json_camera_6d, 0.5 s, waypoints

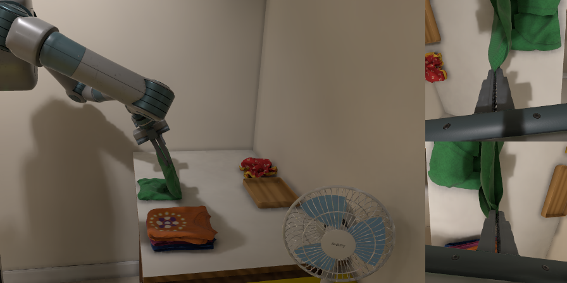R -173 77 1573, 39 84 38, 89 -44 5, 4. L -221 5 1785, 40 84 38, -89 45 -5, 3. Base. Camera 1539, 5 -95 -32
{"right": {"position": [-0.173, 0.077, 1.573], "rotation": [-0.211, -0.321, 0.923, 0.895, -0.444, 0.050], "gripper": 0.004}, "left": {"position": [-0.221, 0.005, 1.785], "rotation": [0.209, 0.320, -0.924, -0.894, 0.446, -0.048], "gripper": 0.003}, "base": [0.000, 0.000, 0.000]}

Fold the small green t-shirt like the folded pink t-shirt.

{"right": {"position": [-0.093, 0.055, 1.579], "rotation": [-0.211, -0.319, 0.924, 0.912, -0.404, 0.069], "gripper": 0.006}, "left": {"position": [-0.142, -0.020, 1.797], "rotation": [0.209, 0.318, -0.925, -0.913, 0.403, -0.068], "gripper": 0.000}, "base": [0.000, 0.000, 0.000]}
